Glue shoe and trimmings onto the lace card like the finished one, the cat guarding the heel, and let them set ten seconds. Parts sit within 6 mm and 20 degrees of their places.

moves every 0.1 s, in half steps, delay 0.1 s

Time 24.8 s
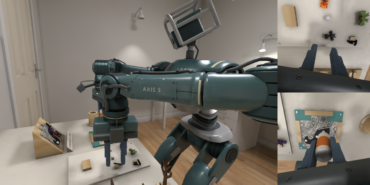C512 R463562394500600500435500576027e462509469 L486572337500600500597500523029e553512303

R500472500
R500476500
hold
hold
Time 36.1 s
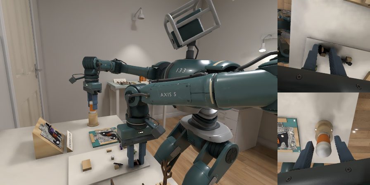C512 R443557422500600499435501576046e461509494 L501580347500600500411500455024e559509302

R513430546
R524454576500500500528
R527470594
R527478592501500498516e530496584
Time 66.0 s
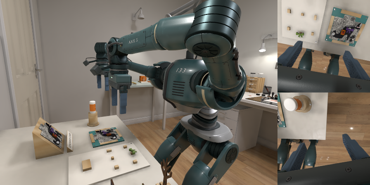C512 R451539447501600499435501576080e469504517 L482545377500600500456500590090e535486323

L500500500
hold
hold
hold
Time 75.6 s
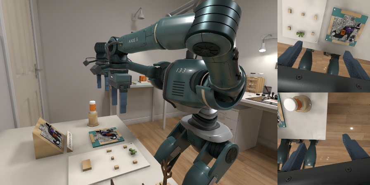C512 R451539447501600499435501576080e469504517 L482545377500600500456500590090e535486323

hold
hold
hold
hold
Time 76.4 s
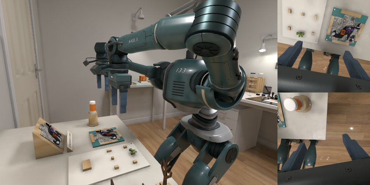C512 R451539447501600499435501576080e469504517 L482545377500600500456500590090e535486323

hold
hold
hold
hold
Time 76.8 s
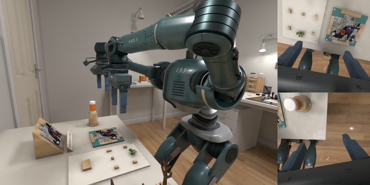C512 R451539447501600499435501576080e469504517 L482545377500600500456500590090e535486323

done
